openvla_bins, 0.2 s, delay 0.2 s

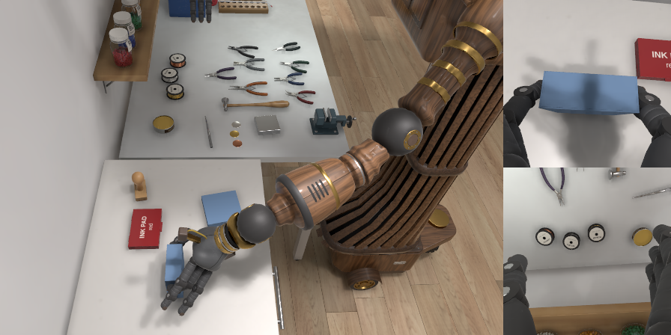R -156 -506 1309, -7 65 75, 7 76 -65, 126, tips 0 -75 145, 23 74 147, 0 74 147, -23 74 147. L -169 216 922, -76 46 45, -7 -76 65, 84, tips 0 54 145, 23 -96 135, 0 -47 147, -23 -96 135. Camera 1782, 7 -65 -75

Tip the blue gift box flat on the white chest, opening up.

128 128 128 128 128 128 255 128 128 128 128 128 128 128 128 128 128 128 128 128 128 128 128 128 128 139 128 128 128 128 131 130 128 128 128 128 131 130
